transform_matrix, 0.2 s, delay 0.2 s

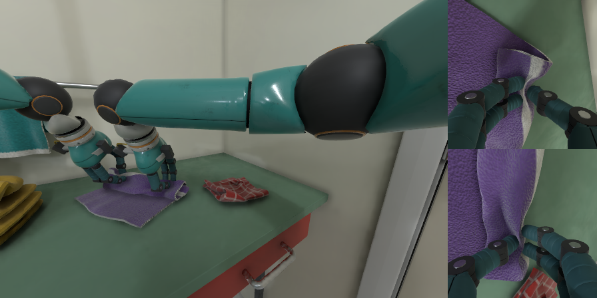R 608 34 904, 52 -17 -84, 80 -25 55, 2, tips 0 -12 145, 12 7 148, -12 6 148. L 660 169 911, 52 -18 -83, 79 -26 55, 2, tips 0 14 146, 12 -5 147, -12 -6 147. Base. Head -14 14. Camera 198 -23 1088, 94 -24 -24, -24 -97 0
right matrix: 0.303 0.797 0.522 0.608 0.953 -0.251 -0.170 0.034 -0.005 0.549 -0.836 0.904; gripper: 0.002; thumb: 0.000 -0.012 0.145; index: 0.012 0.007 0.148; middle: -0.012 0.006 0.148
left matrix: 0.318 0.791 0.522 0.660 0.948 -0.261 -0.181 0.169 -0.006 0.553 -0.833 0.911; gripper: 0.002; thumb: 0.000 0.014 0.146; index: 0.012 -0.005 0.147; middle: -0.012 -0.006 0.147
base: 0.000 0.000 0.000
head: -0.245 0.244

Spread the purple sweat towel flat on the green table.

right matrix: 0.303 0.729 0.613 0.602 0.953 -0.231 -0.197 0.036 -0.002 0.644 -0.765 0.911; gripper: 0.000; thumb: 0.000 -0.002 0.140; index: 0.012 -0.004 0.143; middle: -0.012 -0.005 0.143
left matrix: 0.318 0.723 0.613 0.655 0.948 -0.239 -0.210 0.172 -0.006 0.648 -0.762 0.919; gripper: 0.000; thumb: 0.000 0.002 0.141; index: 0.012 0.004 0.143; middle: -0.012 0.003 0.143
